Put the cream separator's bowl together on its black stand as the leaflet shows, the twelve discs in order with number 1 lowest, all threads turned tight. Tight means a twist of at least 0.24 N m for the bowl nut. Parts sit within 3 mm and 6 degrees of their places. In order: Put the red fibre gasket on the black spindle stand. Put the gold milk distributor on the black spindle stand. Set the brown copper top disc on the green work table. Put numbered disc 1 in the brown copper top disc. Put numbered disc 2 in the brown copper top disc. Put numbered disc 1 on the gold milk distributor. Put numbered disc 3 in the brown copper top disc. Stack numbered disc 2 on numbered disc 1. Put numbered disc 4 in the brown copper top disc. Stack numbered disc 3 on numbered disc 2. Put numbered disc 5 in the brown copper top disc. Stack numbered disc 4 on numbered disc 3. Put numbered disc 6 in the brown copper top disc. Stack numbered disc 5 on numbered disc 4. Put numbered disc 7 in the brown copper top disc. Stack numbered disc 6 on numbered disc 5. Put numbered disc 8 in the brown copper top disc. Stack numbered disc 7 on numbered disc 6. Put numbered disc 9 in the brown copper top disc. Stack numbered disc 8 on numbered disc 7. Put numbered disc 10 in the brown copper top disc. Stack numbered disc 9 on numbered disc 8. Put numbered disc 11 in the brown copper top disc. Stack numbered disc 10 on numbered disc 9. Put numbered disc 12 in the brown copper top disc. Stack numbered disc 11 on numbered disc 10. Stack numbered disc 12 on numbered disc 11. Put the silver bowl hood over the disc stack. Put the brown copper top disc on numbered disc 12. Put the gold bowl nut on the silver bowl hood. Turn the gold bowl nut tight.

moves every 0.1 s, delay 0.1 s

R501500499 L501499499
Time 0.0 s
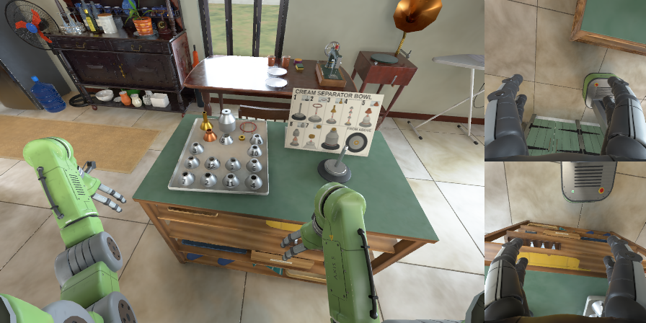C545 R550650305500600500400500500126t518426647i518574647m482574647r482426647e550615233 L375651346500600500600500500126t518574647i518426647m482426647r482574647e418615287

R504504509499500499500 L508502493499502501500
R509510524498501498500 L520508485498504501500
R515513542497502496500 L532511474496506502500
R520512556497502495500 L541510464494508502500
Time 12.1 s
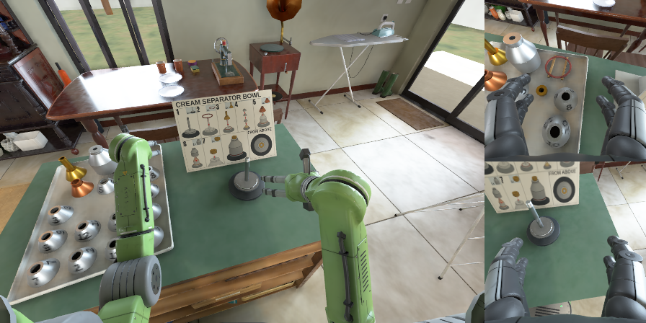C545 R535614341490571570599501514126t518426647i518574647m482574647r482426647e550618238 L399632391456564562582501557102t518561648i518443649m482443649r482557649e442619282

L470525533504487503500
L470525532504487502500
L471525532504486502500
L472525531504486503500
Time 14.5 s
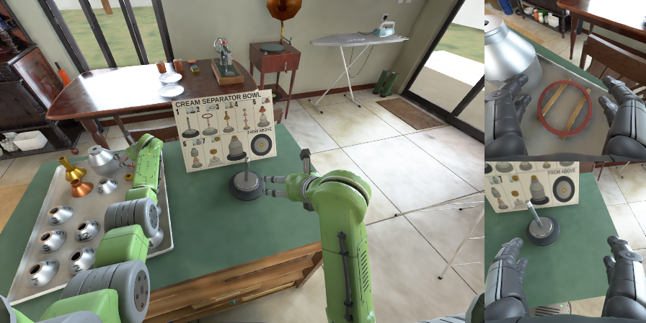C545 R536614341490571570599500514126t518426647i518574647m482574647r482426647e550617237 L378653414435557549561500580116t518566647i518434647m482434646r482566646e436608308

L503510498i500499499
L503509498
Li500501500
hold
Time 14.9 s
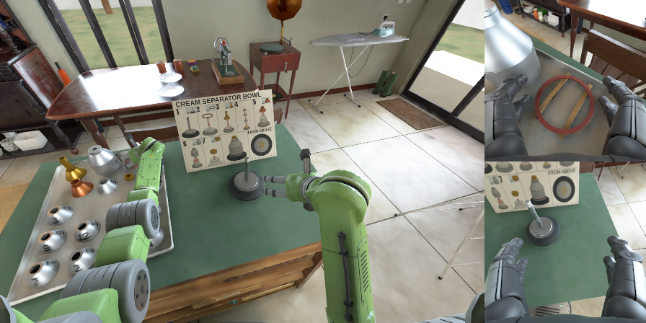C545 R536614341490571570599500514126t518426647i518574647m482574647r482426647e550617237 L379657414435557550561500580116t518566647i518433646m482434646r482566646e436609308

hold
L500499499
hold
Lt500495500i500506500m500506500r500494500
Lt500489500i500511500m500512500r500488500
Lt500489500i500512500m500512500r500488500
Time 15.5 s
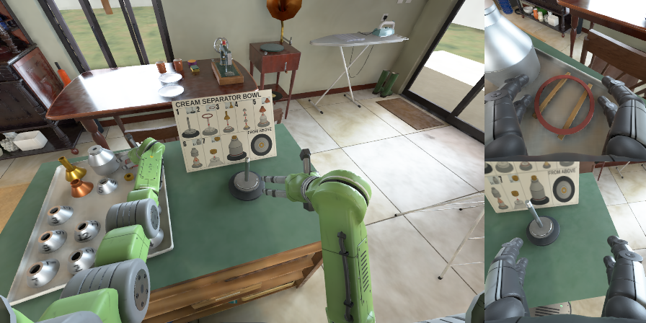C545 R536614341490571570599500514126t518426647i518574647m482574647r482426647e550617237 L378656414435557550561500580105t518561647i518440647m482440646r482560646e436609308

Lt500493500i500505500m500505500r500495500
Lt500502500i500502500m500502500r500498500
Lt500501501i500509501m500511501r500489501
Lt500493502i500519501m500522501r500478501
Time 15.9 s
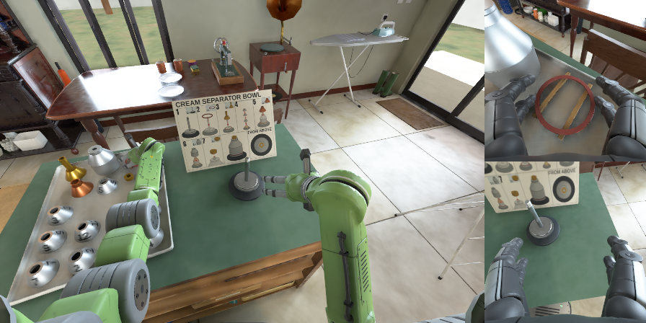C545 R536614341490571570599500514126t518426647i518574647m482574647r482426647e550617237 L378656414435557550561500580090t518556648i518450647m482444646r482556646e436609308

Lt500486501i500526499m500529499r500471499
Li500518499m500527500r500473500
Lt500508498i500485499m500502500r500498500
L500494498t500509498
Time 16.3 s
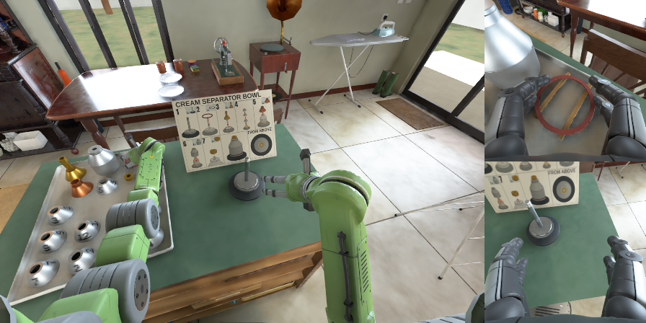C545 R536614341490571570599501514126t518426647i518574647m482574647r482426647e550617238 L378656414435557550561500580064t518546648i518466647m482445647r482555647e436609308

L500485498m500503500r500497500
L500476499
L501474499m500505500r500495500
L501479499i500499500m500506500
